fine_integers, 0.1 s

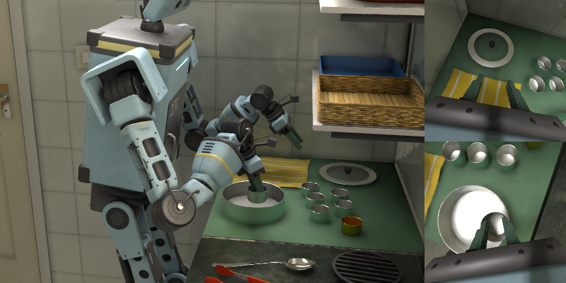R 352 -114 100, 31 17 -94, 49 -87 0, 30. L 467 235 127, 65 0 -76, -1 -100 -1, 50. Base. Camera 448 -1651 811, -14 93 -34, 99 15 0
35236,-11400,9984,-29113,-7622,-5254,3047,46744,23491,12728,-29450,130,-10790,5049,0,0,0

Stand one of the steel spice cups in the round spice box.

31038,-9517,9888,-28897,-8236,-5081,3783,46748,23465,12749,-29447,129,-10793,5049,2,0,0
